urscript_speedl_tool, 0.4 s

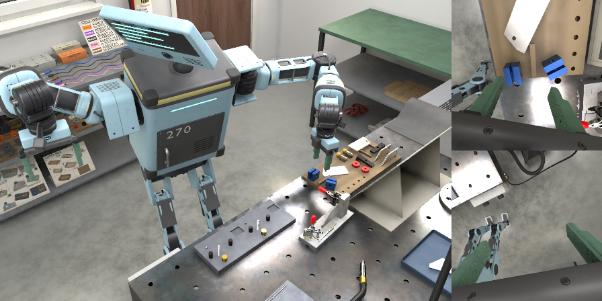R -451 700 884, 0 100 0, -88 0 -48, 110. L 338 1012 1293, 0 100 -1, 37 0 -93, 64. Base. Camera 1125, -1 59 80, 100 2 0

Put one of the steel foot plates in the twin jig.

speedl(in_tool([0.000, 0.000, 0.000, 0.00, 0.00, 0.00]), a=5) # right
rq_move(0) # right
speedl(in_tool([0.209, -0.092, 0.005, 0.00, 0.01, -0.19]), a=5) # left
rq_move(106) # left
set_base([0.000, 0.000, 0.000])
